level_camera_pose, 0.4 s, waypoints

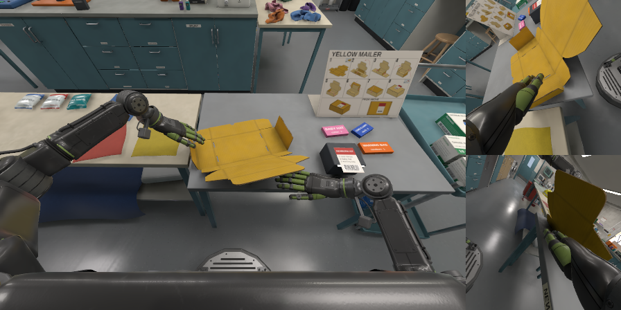R 243 599 245, -27 96 9, -90 -28 33, 30, tips 55 104 74, 26 144 97, 4 153 102, -17 144 98, -40 122 86. L -215 524 410, -18 98 -8, -92 -20 -34, 30, tips 55 -104 75, 27 -143 96, 5 -153 102, -17 -142 101, -40 -122 85. Base. Head 0 54. Camera 1428, 0 81 58, 100 0 0
R561650311473596509410472533030t500500500i500500500m500500500r500500500l500500500 L446631352482598492408480466030t500500500i500500500m500500500r500500500l500500500 B500500500 E500500

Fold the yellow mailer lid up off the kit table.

R546656312463592512413461531030r500501499 L456646364477597491408475469029r500497496
